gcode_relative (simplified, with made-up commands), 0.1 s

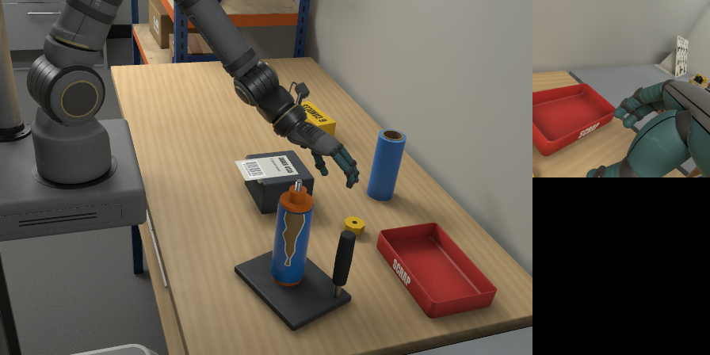R 502 -183 162, 44 -8 -89, 34 -91 25, 56, tips 12 5 104, 21 74 105, 5 73 105. Base. Camera 71 -968 707, 30 79 -54, 95 -30 8

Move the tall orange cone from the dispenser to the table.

G91 G1 X-7.2 Y-3.3 Z9.3 A0.7 B-1.9 C-3.7 S55.8
